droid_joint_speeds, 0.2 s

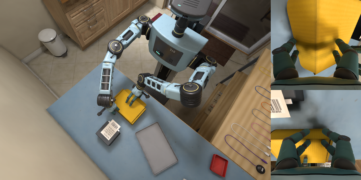R joints 93 3 -109 44 -72 83 -51, 582 -59 86, -7 0 -100, -2 -100 0, 30, tips 19 -23 131, 19 23 131, -19 23 131, -19 -23 132. L joints 111 9 -124 116 -113 62 113, 427 4 65, 45 -1 -89, 89 -1 45, 100, tips 19 58 131, 19 -58 131, -19 -58 131, -19 58 131. Torso joints 681. Base. Camera 658 185 963, -30 -23 -93, -66 75 3

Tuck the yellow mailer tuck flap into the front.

[0.00, 0.00, 0.00, 0.00, 0.00, 0.00, 0.00, 0.73, 0.000, 0.000, 0.000, 0.000, 0.000, 0.000, 0.000, 0.000, 0.000, 0.000, 0.000, 0.000, 0.00, 0.00, 0.00, 0.00, 0.00, 0.00, 0.00, 0.10, 0.000, 0.000, 0.000, 0.000, 0.000, 0.000, 0.000, 0.000, 0.000, 0.000, 0.000, 0.000, 0.000, 0.000, 0.000, 0.00]
